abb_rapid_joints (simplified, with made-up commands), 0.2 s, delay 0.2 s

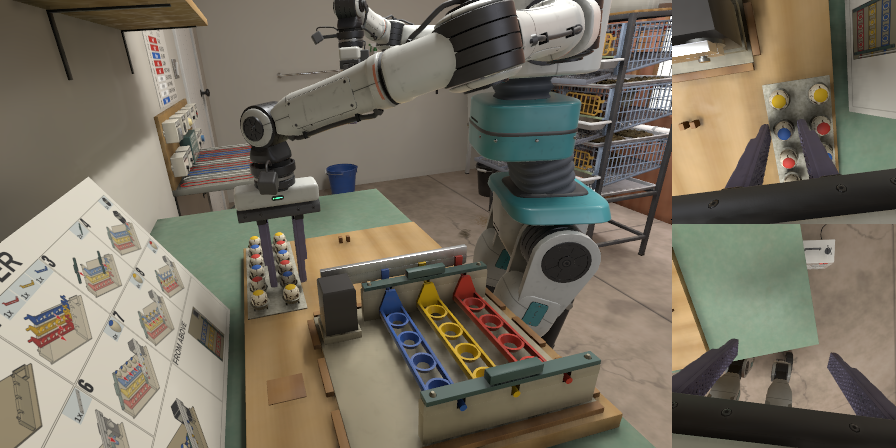R joints 95 28 -79 101 -83 102 -106, 430 -95 247, 0 0 -100, 0 -100 0, 128. L joints 86 58 -103 77 -88 74 -50, 511 413 52, 0 0 -100, 94 35 0, 39. Torso joints 387. Base. Camera 323 987 396, 15 -91 -39, -99 -13 -7
T_ROB_R: MoveAbsJ [94.7,28.3,-78.6,101.2,-83.2,102.5,-105.9], v10, fine, tool0;
T_ROB_R: g_MoveTo 128.0;
T_ROB_L: MoveAbsJ [85.9,57.5,-102.8,77.2,-88.4,73.5,-50.0], v10, fine, tool0;
T_ROB_L: g_MoveTo 38.9;
Set_torso [386.8];
Set_base [0.0,0.0,0.0];

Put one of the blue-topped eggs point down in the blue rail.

T_ROB_L: MoveAbsJ [85.9,57.5,-102.7,77.2,-88.4,73.6,-50.1], v10, fine, tool0;
T_ROB_L: g_MoveTo 22.9;
